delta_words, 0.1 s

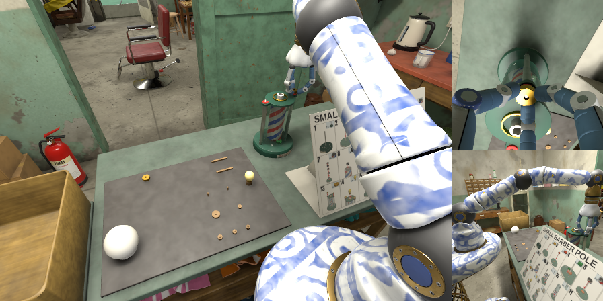R 230 363 720, 0 100 0, 18 0 -98, 18, tips 0 -18 146, 11 11 144, -14 9 145. Base. Camera 589, -1 66 75, 100 1 0

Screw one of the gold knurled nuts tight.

R down 1 away 1 cw 12 close 14t501513494i490492494m511485491
